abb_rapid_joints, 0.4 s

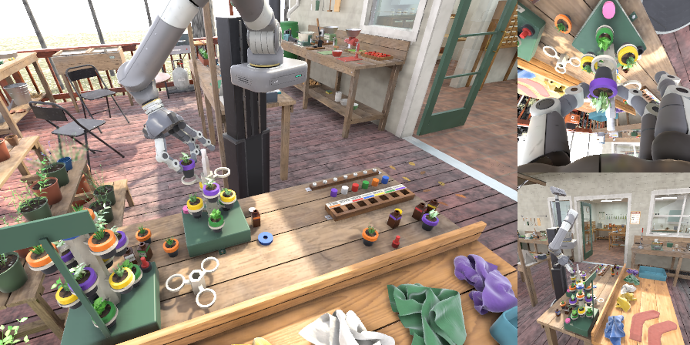R joints 53 52 -41 106 -91 -78 -43, 233 -477 1078, 43 18 -88, -38 92 0, 45, tips 0 -36 176, 30 95 176, 0 32 178, -30 101 174. Torso joints 995. Base. Camera 965 -741 1520, -66 51 -55, 62 78 -2
MoveAbsJ [52.6,51.6,-40.5,106.0,-90.7,-78.4,-42.7], vmax, fine, tool0;
g_MoveTo 44.6;
Set_thumb [0.0,-36.1,175.8];
Set_index [30.3,94.9,176.5];
Set_middle [0.0,31.9,177.8];
Set_ring [-30.3,100.7,174.2];
Set_torso [995.0];
Set_base [0.0,0.0,0.0];

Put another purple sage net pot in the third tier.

MoveAbsJ [53.8,55.4,-38.6,105.1,-88.5,-76.4,-45.8], vmax, fine, tool0;
g_MoveTo 29.7;
Set_thumb [0.0,-25.7,172.8];
Set_index [30.3,94.8,176.6];
Set_middle [0.0,17.9,174.4];
Set_ring [-30.3,100.4,174.4];
